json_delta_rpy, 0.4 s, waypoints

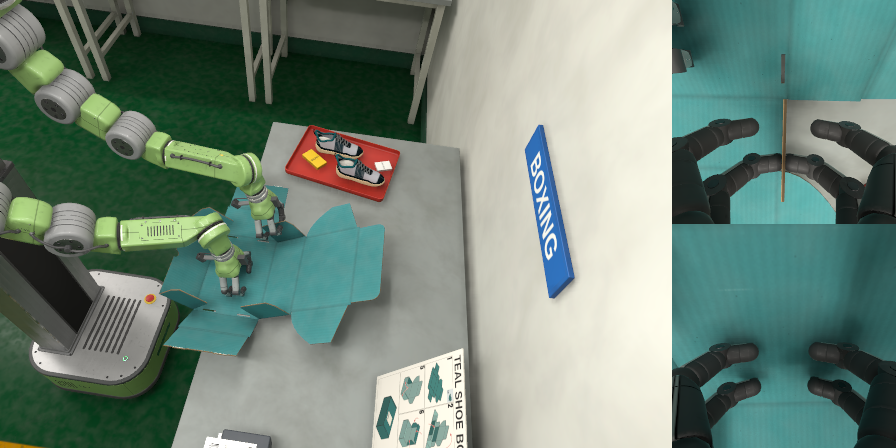R 614 -22 805, 22 0 -98, -1 100 0, 43, tips 19 -29 131, 18 29 130, -18 30 131, -18 -30 131. L 687 133 880, 30 0 -95, -1 100 0, 44, tips 18 30 131, 18 -30 131, -18 -7 130, -18 7 131. Base. Camera 892 -656 2014, -2 59 -80, 99 13 7

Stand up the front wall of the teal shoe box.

{"right": {"position": {"x": -4.2, "y": -0.8, "z": -16.6}, "rotation": {"roll": -0.1, "pitch": 0.3, "yaw": 0.0}, "grip": 0.44, "thumb": {"thumb_x": -1.0, "thumb_y": -3.2, "thumb_z": 3.9}, "index": {"index_x": 0.0, "index_y": 9.1, "index_z": 5.9}, "middle": {"middle_x": 0.0, "middle_y": 0.6, "middle_z": 0.0}, "ring": {"ring_x": 0.0, "ring_y": -0.2, "ring_z": 0.2}}, "left": {"position": {"x": -55.1, "y": 0.0, "z": -7.4}, "rotation": {"roll": -0.1, "pitch": 10.8, "yaw": 0.0}, "thumb": {"thumb_x": 0.0, "thumb_y": 1.1, "thumb_z": 1.0}, "index": {"index_x": 0.0, "index_y": -0.7, "index_z": -0.2}, "middle": {"middle_x": 0.0, "middle_y": 10.3, "middle_z": -6.2}, "ring": {"ring_x": 0.0, "ring_y": -10.4, "ring_z": -5.9}}, "base": {"forward": 0.3, "left": 0.0, "turn_left": 0.0}}
